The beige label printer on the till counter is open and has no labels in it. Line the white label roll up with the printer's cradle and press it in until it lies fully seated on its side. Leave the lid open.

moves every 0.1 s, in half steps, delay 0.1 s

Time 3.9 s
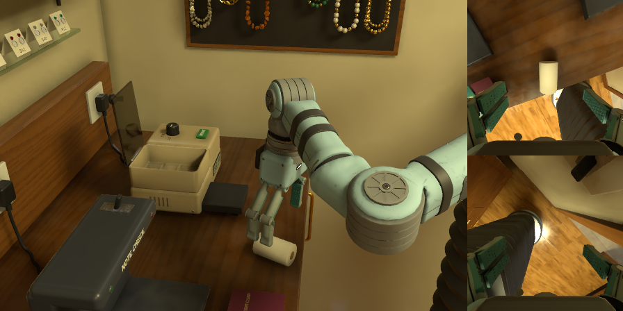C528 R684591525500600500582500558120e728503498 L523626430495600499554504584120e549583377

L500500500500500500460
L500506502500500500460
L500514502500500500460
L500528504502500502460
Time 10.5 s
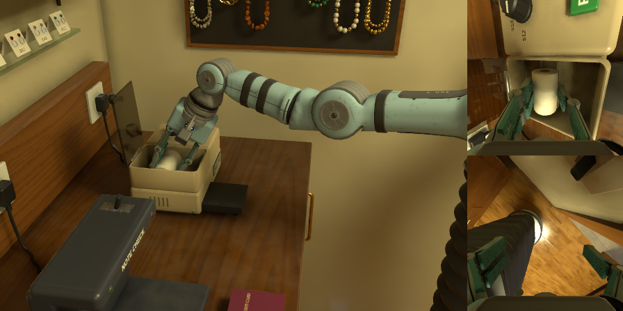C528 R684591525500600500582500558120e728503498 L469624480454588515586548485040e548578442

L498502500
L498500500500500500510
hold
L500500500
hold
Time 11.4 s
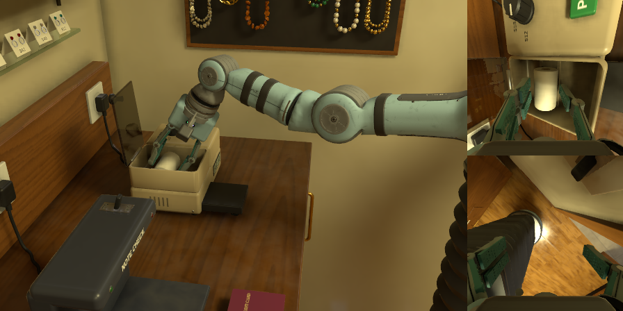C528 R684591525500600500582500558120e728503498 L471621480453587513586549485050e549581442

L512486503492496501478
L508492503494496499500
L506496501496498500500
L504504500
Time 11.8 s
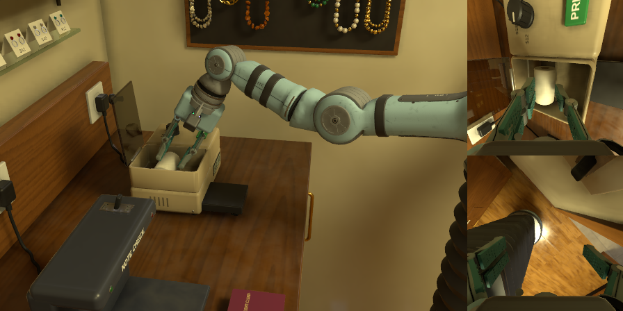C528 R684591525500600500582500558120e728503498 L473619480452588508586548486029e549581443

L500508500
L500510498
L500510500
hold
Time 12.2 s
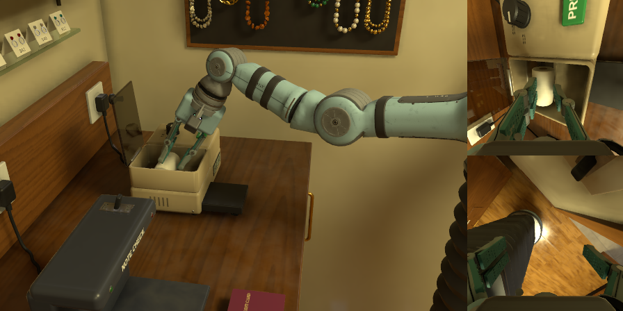C528 R684591525500600500582500558120e728503498 L473620480452587508586549485029e550582443

hold
hold
L500496500
L504480498
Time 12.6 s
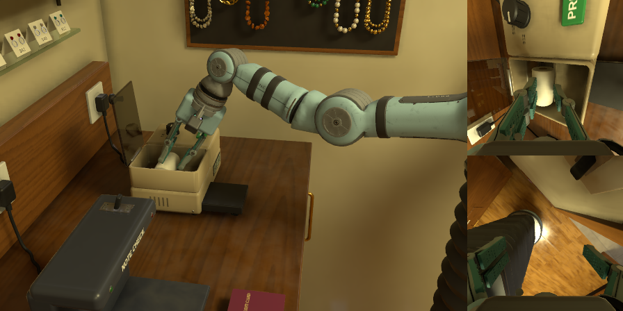C528 R684591525500600500582500558120e728503498 L473620480452587508586549485029e550582443

L512452497
L523432495500500500535
L531426494
L535430492
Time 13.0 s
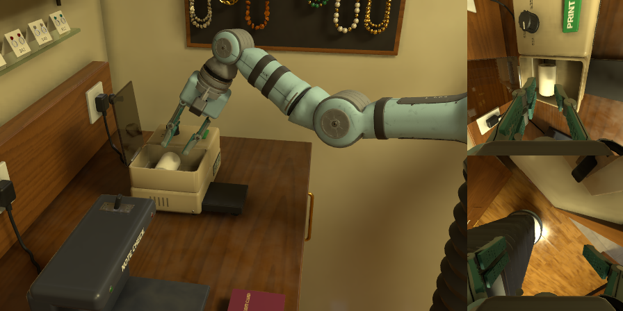C528 R684591525500600500582500558120e728503498 L476609480452587508586549485039e550582443

L529450493
L519472496
L508486499
hold
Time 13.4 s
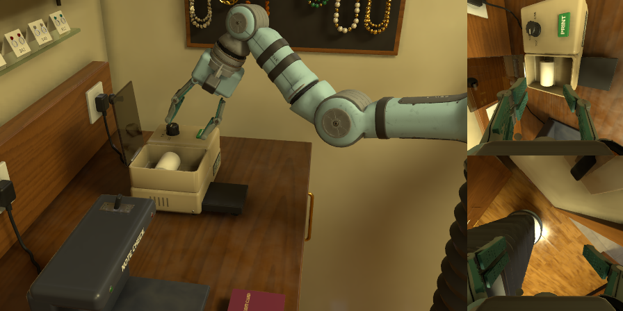C528 R684591525500600500582500558120e728503498 L482599478451587508586549485063e550582443

hold
hold
hold
hold
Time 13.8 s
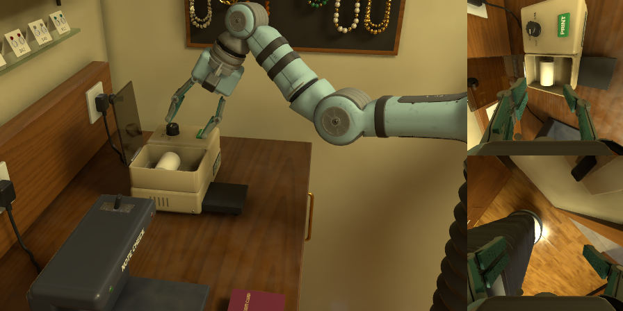C528 R684591525500600500582500558120e728503498 L482599478452587508586549485063e550581444

hold
hold
hold
hold
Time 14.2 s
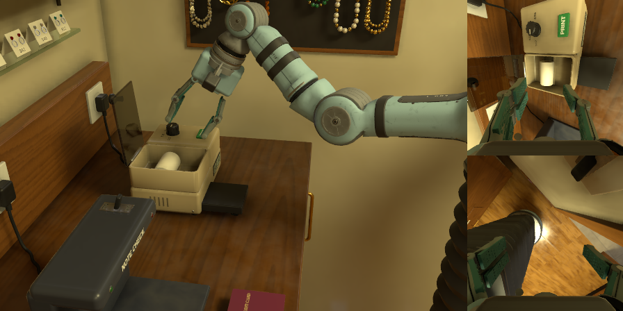C528 R684591525500600500582500558120e728503498 L482599478452587508586549485063e550581444

done
